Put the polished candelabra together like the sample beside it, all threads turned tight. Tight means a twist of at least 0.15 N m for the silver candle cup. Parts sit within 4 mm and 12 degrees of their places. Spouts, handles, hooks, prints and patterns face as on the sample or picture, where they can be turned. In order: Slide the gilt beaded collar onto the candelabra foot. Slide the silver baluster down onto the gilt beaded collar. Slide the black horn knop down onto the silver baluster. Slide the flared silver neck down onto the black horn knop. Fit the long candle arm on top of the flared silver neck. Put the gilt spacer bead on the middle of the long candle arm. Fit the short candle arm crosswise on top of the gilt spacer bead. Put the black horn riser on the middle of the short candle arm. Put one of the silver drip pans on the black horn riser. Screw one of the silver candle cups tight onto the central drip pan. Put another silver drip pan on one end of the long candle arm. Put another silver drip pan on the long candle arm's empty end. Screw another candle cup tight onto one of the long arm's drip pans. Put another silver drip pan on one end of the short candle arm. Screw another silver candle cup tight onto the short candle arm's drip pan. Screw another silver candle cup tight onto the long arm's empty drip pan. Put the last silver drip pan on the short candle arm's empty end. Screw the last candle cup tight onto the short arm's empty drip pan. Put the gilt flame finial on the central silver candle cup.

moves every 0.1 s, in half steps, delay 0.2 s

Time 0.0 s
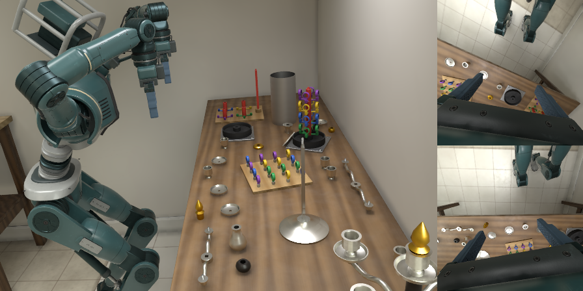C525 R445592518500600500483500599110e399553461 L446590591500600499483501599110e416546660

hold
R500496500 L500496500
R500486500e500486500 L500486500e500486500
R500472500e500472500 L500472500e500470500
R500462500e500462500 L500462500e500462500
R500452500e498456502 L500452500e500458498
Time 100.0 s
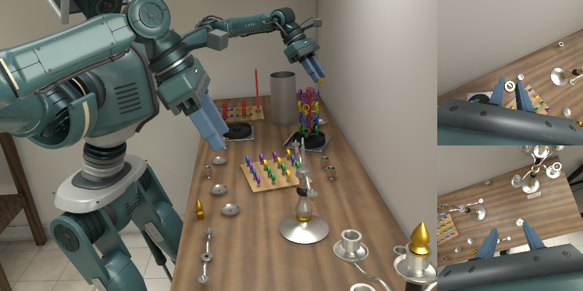C525 R495567399542591495488500401052e407536367 L566590543543580458431500428024e487558615

L458496402500512500500
L456500402500512500500
L456500402500512500500e548470457
L456500400498512500500e547466453
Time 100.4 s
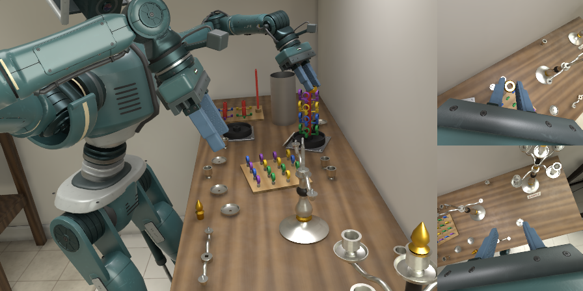C525 R495567399542591495488500401052e407536367 L556590521539580455424500435024e496552609

L458498400498512500500e549466445
L458500402500512500500e550468437
L458500402500512500500e548470433
L456498402498514500500e544470425
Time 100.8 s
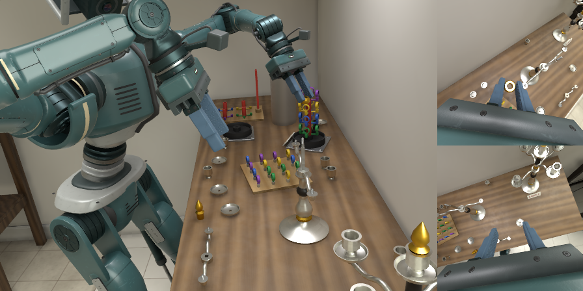C525 R495568399542591495488500401052e407536367 L547590499535580451419500442024e507544596

L458498406500512498500
L463498412500510498500
L470500432498508500500
L479500455498506500500
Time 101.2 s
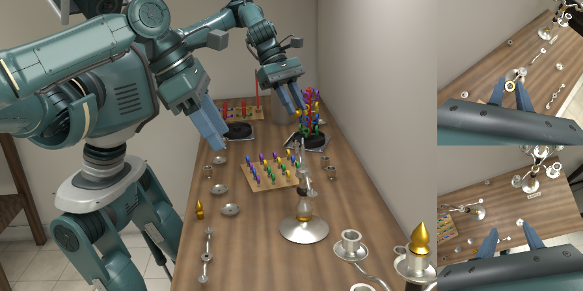C525 R495567399542591495488500401052e407536367 L537590478531580449414501449024e517538579

L491498479500504500500
hold
hold
hold
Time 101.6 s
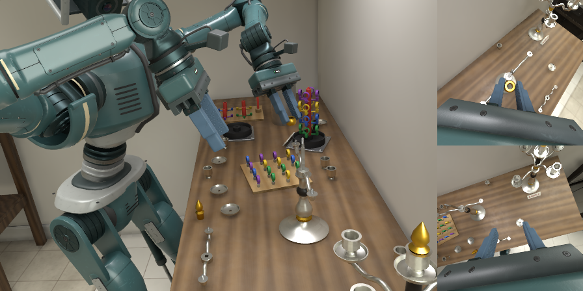C525 R495567399542591495488500401052e407536367 L533590469528580447412500453024e519537573

hold
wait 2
L511502477
L519506455
L521508453
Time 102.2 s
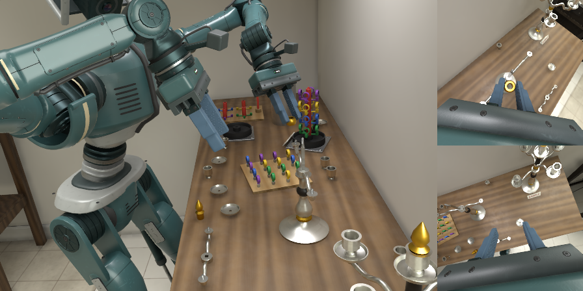C525 R495567399542591495488500401052e407536367 L534591467528580447412500453024e519537571

L518506465
L509510479
L504514492e503502490
L502518498e502502496
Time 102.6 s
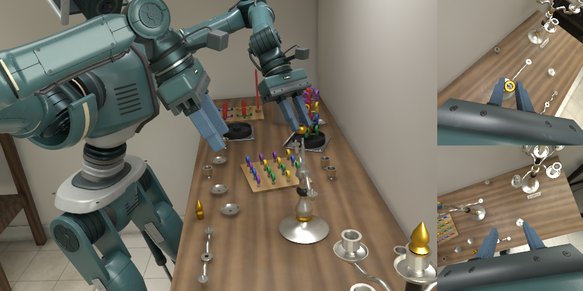C525 R495567399542591495488500401052e407536367 L538593459528580447412500453024e522538563

L502522500e502506498
L500526500
L500526500
L500530500
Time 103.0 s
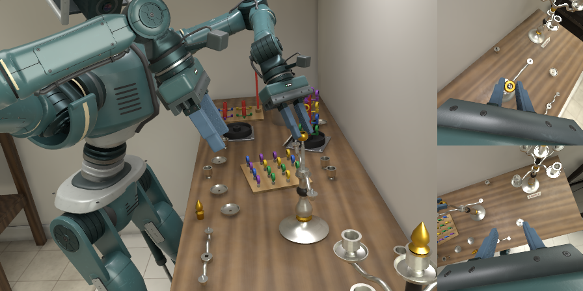C525 R495568398542591495488500401052e407536367 L538598459528580447412500453024e523540562

L500536500
L500548500
L500554500
L500548500
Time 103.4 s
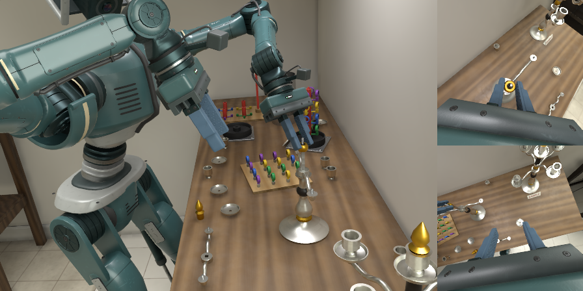C525 R495567398542591495488500401052e407536367 L538606459528580447412500453024e524544561

L500534500e504514494
L500524500e502506496
L500516500
L500510500
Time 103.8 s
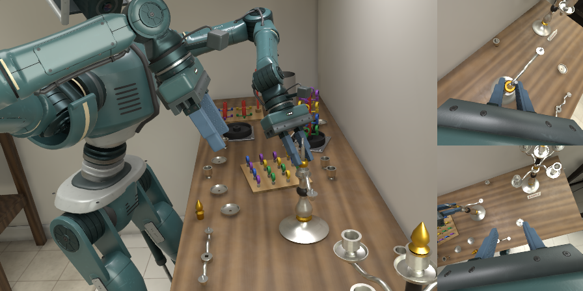C525 R495567399542591495488500401052e407536367 L538614459528580447412500453024e525548560

L500502500
hold
hold
L500500500500500500516
hold
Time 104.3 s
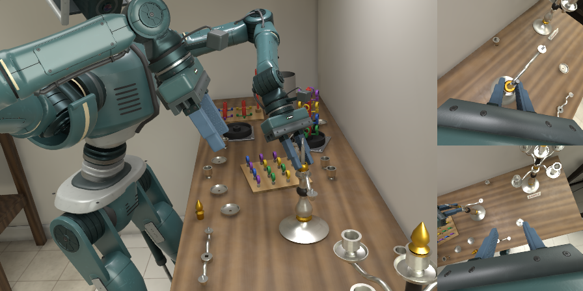C525 R495567398542591495488500401052e407536367 L538616459528580447412500453024e525549560

hold
hold
hold
hold
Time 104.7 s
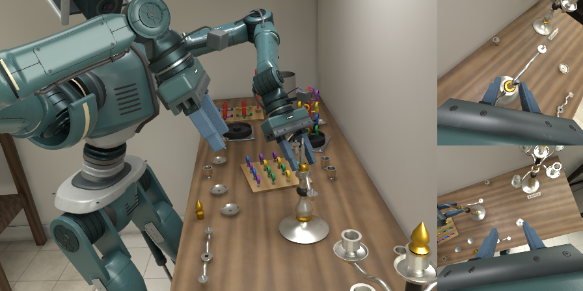C525 R495567399542591495488500401052e407536367 L538616459528580447412500453040e525549560

R497520510500488500497 L493474514
R493540522500476500500 L488448529
R488552529500470498500 L490432533502496500500
R488556531500466498500 L494428528504492502500e484456527
R488558531500464498500 L500418526504488504500e481450521
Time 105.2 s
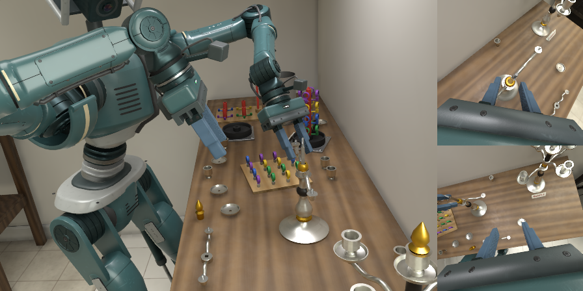C525 R494575403543590501503500400049e405540366 L536606464529580448412500452040e523544566

R488558531502466498500 L504408528506484506500e479448519
R488558533502466500500 L504402532506482506500
R488558531500466500500 L504406536506484504500
R488558531500464498500 L507414548506484504500
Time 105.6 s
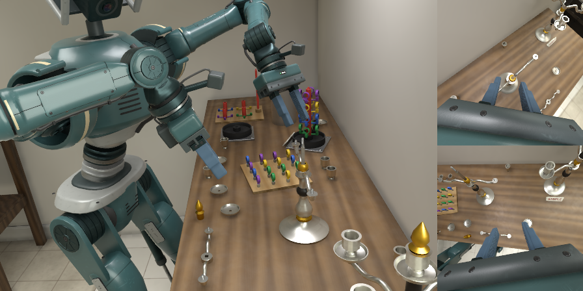C525 R491588409541590513530500405049e403546365 L537586470532583455418500442040e518533571

R488558533502464498500 L510424562506484506500
R488558533502466498500 L513444579506484506500
R488558531500466498500e508508498 L514466595506482506500e468500564
R486558531500466500500 L514486601506482506500e466512568
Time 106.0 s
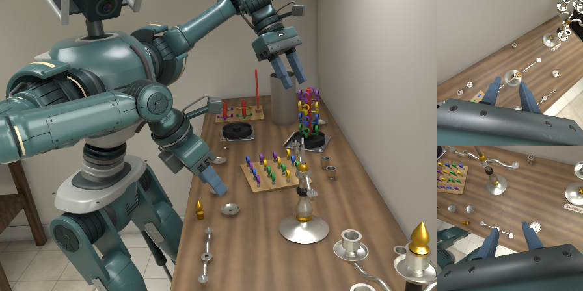C525 R488602416537589525555500416049e403550364 L539569484534586463426500433040e512529580

R486558531502466500500 L512498601506484506500e466524568
R488558529502466500500 L512504599506486508500e468530564
R488558529500466498500 L513502591504486506500e469528554
R486558531500464498500 L510502572504488504500
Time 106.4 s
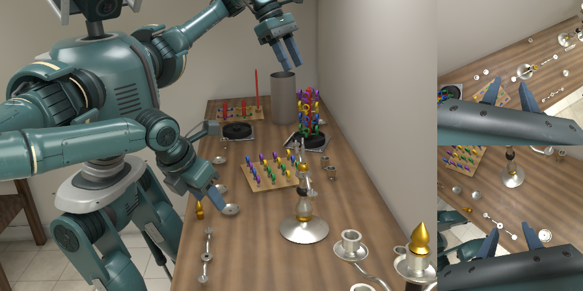C525 R485615423530589534575500434049e407552364 L541567506534589470435500424040e505533595

R486558529502464500500 L505502546504492504500
R486558527502466500500 L503500522502496502500
R486558529500466498500
R486558529500466498500
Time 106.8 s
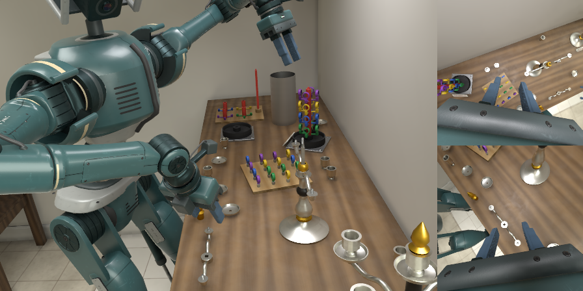C525 R482628430519589542590500457049e414556364 L543568518534591474440500420040e501537601

R486558527502466500500
R487556525502468500500e544518505
R487550525500470498500e545516511
R489538519500476500500
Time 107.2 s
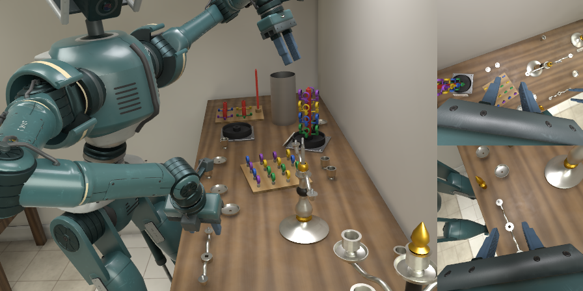C525 R479641436508588546598500482049e424560365 L543568518534591475440500420040e501537601

R493526512500486500500
R496514506500494500500
R498504502500498500500
hold
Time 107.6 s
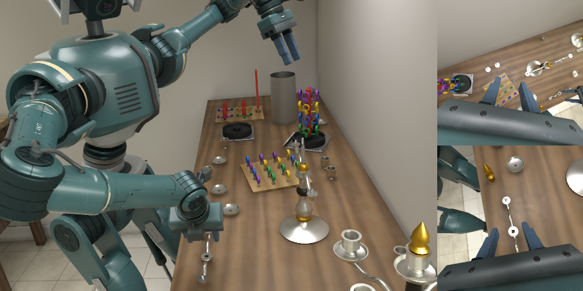C525 R477648439502588547600500495049e429563367 L543568518534591475440500420040e501537601

hold
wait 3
R504522494500498500500
R508542492
R504542496
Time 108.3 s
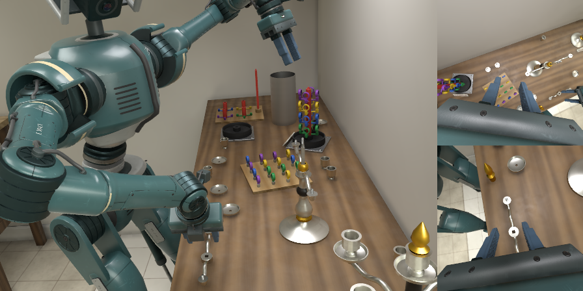C525 R478648439502588547600500495049e430564367 L543568518534591475440500420040e501537601

R502532498
R500526500
R500520500
R500510500
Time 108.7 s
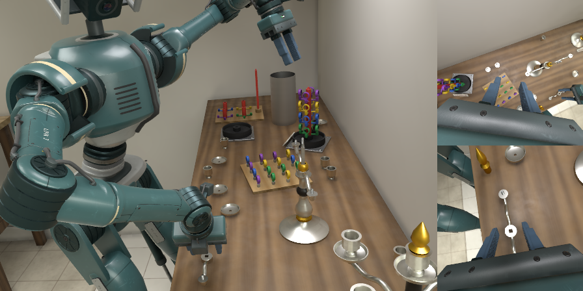C525 R478657438502588547600500496049e432568368 L543568518534591475440500420040e501537601

hold
R500500500
hold
R500500500500500500460
R500500500500500500460
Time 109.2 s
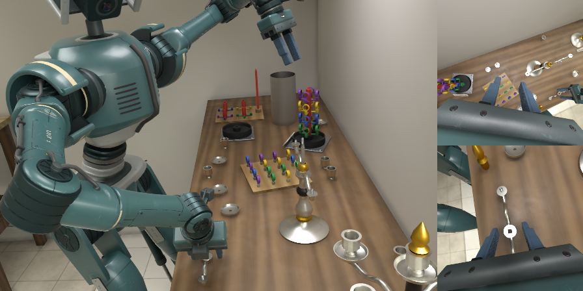C525 R478659438502588547600500496049e432569368 L543568518534591475440500420040e501537601

R500500500500500500460
R500500500500500500462
hold
hold
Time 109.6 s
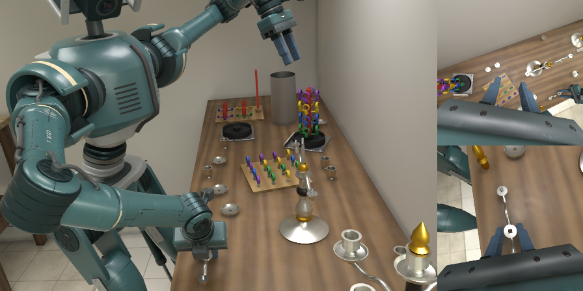C525 R478659438502588547600500496027e432569368 L543568518534591475440500420040e501537601

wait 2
R504472500
R508442502500502500500e492468494
R514432503500510500500e492460494
R518434505500520500500
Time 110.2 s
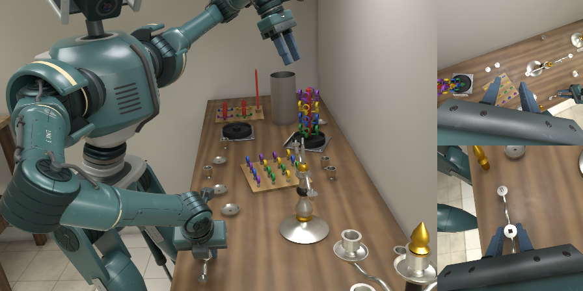C525 R479655438502588547600500496027e431565368 L543568518534591475440500420040e501537601

R524436507502528500500
R530436506502534500500
R532436506500536502500
R532436506500536502500
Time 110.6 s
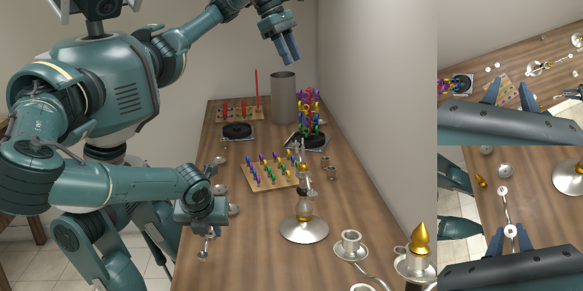C525 R484640439510588546598500478027e429558367 L543568518534591475440500420040e501537601

R533436508500536500500
R530436506500538500500
R530436506500538500500e506464506
R532436506502536500500e511462509
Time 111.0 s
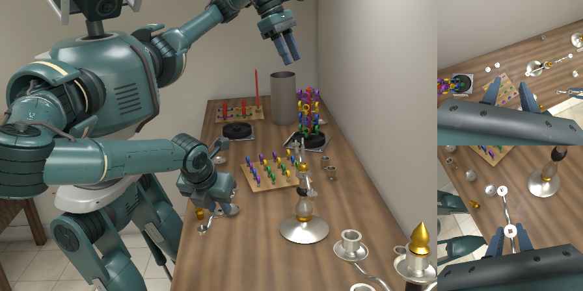C525 R491626441523588541588500452027e429552367 L543568518534591475440500420040e501537601

R532436504502536502500e513464511
R532438504500536502500e515462513
R536440506500536500500
R540440506500538500500
